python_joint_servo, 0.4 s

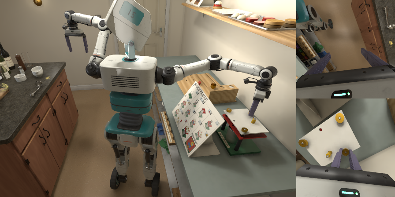R joints 112 61 68 70 81 96 160, -15 -752 190, 0 0 -100, 92 -39 0, 27. L joints 138 -9 93 85 43 98 101, 329 502 383, 0 0 -100, 0 100 0, 128. Torso joints 393. Base. Camera -906 -289 835, 81 15 -56, 18 -98 -1
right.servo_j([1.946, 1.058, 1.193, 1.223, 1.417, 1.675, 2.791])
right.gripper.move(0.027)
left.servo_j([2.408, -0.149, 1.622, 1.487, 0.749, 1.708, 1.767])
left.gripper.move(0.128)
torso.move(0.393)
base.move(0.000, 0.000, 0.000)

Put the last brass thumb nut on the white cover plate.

right.servo_j([1.947, 1.058, 1.192, 1.223, 1.417, 1.676, 2.795])
right.gripper.move(0.042)
